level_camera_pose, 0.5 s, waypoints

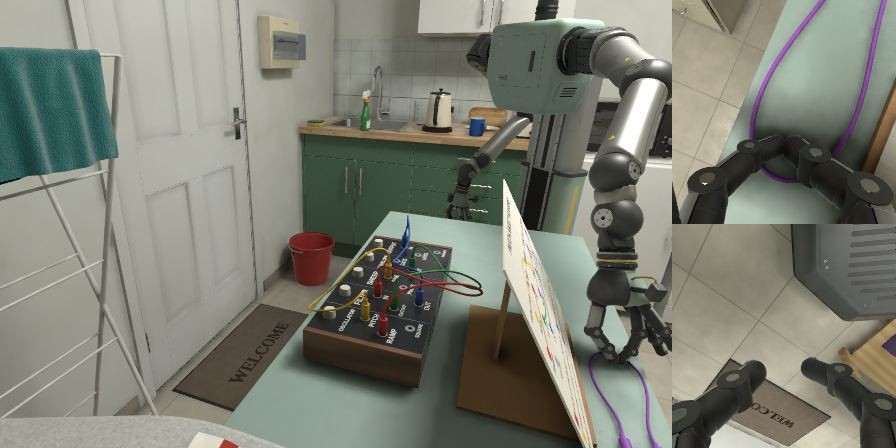R 527 654 1698, -14 99 0, 36 5 -93, 25, tips 0 -22 145, 23 102 129, 0 20 147, -23 102 129. L 492 460 578, -1 92 -40, -100 1 4, 0, tips 0 8 144, 23 -94 137, 0 -6 147, -23 -91 138. Base. Camera 1281, 1 36 93, 100 -1 0
R632664674486599500536505407025t500500500i500500500m500500500r500500500 L623615394499592460400501504000t500500500i500500500m500500500r500500500 B500500500

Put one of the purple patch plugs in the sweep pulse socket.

Rm500501500 L624616397500592462400501504000t500498499i500498498m500504498r500501500
